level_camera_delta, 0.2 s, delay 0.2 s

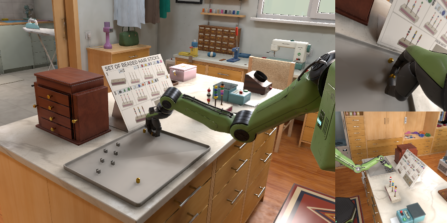R -39 549 1135, 0 100 0, -52 0 85, 2, tips 17 34 107, 18 58 108, 6 44 74, -10 40 66. Base. Camera 551, 1 36 93, 100 -4 0

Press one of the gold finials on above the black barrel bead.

R499490500500501500498t501504498i501496498m500500496r500500496 B500500500
